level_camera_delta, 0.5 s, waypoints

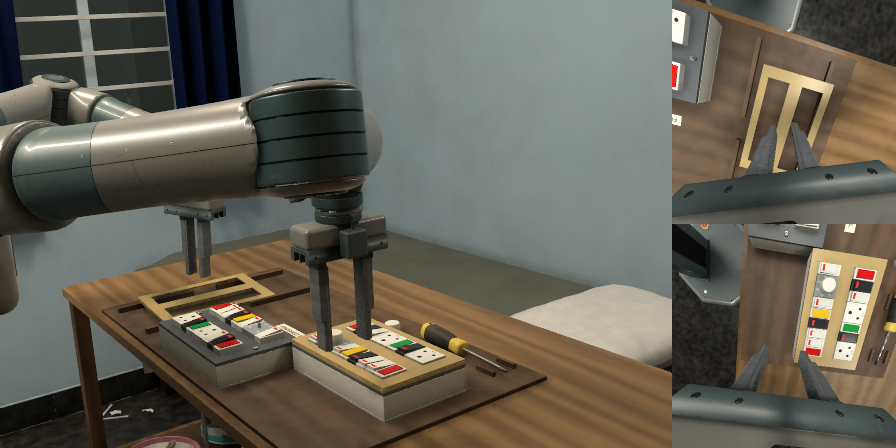R -12 408 1050, 0 100 0, 84 0 55, 55. L -317 460 1607, -5 100 2, -84 -5 54, 27. Base. Camera 544, -1 23 97, 100 6 0

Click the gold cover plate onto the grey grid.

R500500500500500500500 L472508571503549502500 B500500500
